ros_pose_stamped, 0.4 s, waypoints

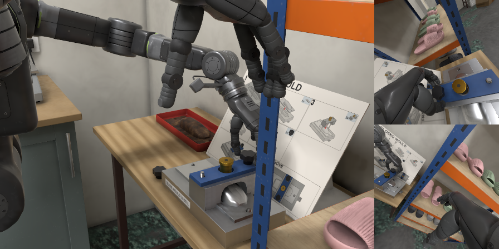R 251 -391 407, 0 0 -100, 100 0 0, 96, tips 15 -12 123, 21 106 124, 4 106 125, -13 107 122, -28 104 102. L 511 -63 128, 0 0 -100, -36 93 0, 44, tips 15 -17 124, 24 -76 126, 6 -76 125, -10 -40 66, -22 -39 60. Base. Camera 62 -744 524, 37 85 -37, 92 -40 -1
right_pose: {position: {x: 0.2514, y: -0.3914, z: 0.4065}, orientation: {x: 0.708, y: 0.706, z: 0.001, w: 0.001}}
right_gripper: {position: 0.0960}
right_thumb: {thumb_x: 0.0149, thumb_y: -0.0120, thumb_z: 0.1231}
right_index: {index_x: 0.0211, index_y: 0.1056, index_z: 0.1242}
right_middle: {middle_x: 0.0039, middle_y: 0.1063, middle_z: 0.1253}
right_ring: {ring_x: -0.0125, ring_y: 0.1067, ring_z: 0.1216}
right_little: {little_x: -0.0281, little_y: 0.1044, little_z: 0.1022}
left_pose: {position: {x: 0.5113, y: -0.0626, z: 0.1284}, orientation: {x: 0.184, y: -0.983, z: 0.000, w: 0.000}}
left_gripper: {position: 0.0443}
left_thumb: {thumb_x: 0.0149, thumb_y: -0.0167, thumb_z: 0.1240}
left_index: {index_x: 0.0238, index_y: -0.0763, index_z: 0.1257}
left_middle: {middle_x: 0.0064, middle_y: -0.0759, middle_z: 0.1251}
left_ring: {ring_x: -0.0097, ring_y: -0.0399, ring_z: 0.0658}
left_little: {little_x: -0.0217, little_y: -0.0386, little_z: 0.0596}
base: {forward: 0.0000, left: 0.0000, turn_left: 0.000}

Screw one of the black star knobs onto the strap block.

right_pose: {position: {x: 0.2520, y: -0.3908, z: 0.4066}, orientation: {x: 0.708, y: 0.707, z: 0.001, w: 0.001}}
left_pose: {position: {x: 0.5119, y: -0.0625, z: 0.1278}, orientation: {x: 0.393, y: -0.919, z: -0.002, w: 0.001}}
left_gripper: {position: 0.0442}
left_thumb: {thumb_x: 0.0152, thumb_y: -0.0171, thumb_z: 0.1240}
left_index: {index_x: 0.0238, index_y: -0.0761, index_z: 0.1256}
left_middle: {middle_x: 0.0056, middle_y: -0.0763, middle_z: 0.1259}
left_little: {little_x: -0.0216, little_y: -0.0386, little_z: 0.0597}
base: {forward: 0.0001, left: 0.0002, turn_left: 0.000}
